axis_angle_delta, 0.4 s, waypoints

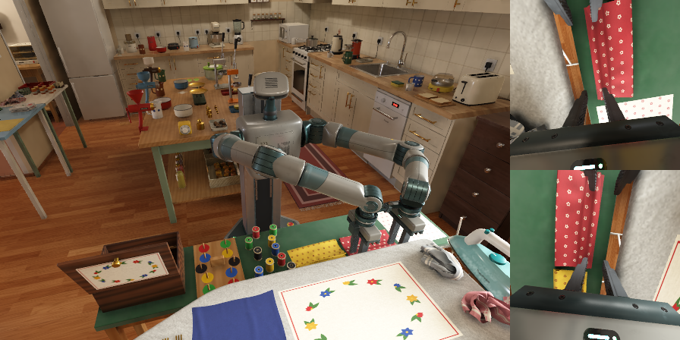R 669 122 820, 0 1 -100, 100 -7 0, 36. L 676 283 820, -1 -1 -100, -100 6 1, 36. Base. Camera 1227 -405 1633, -81 22 -54, 28 96 -3

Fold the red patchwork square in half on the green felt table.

right position: 0.5 0.0 4.6; rotation: -0.21 -0.98 -0.06 0.2; gripper: 3.7
left position: 0.5 0.0 4.6; rotation: 0.28 -0.95 -0.11 0.4; gripper: 3.7
base: 0.0 0.0 0.0
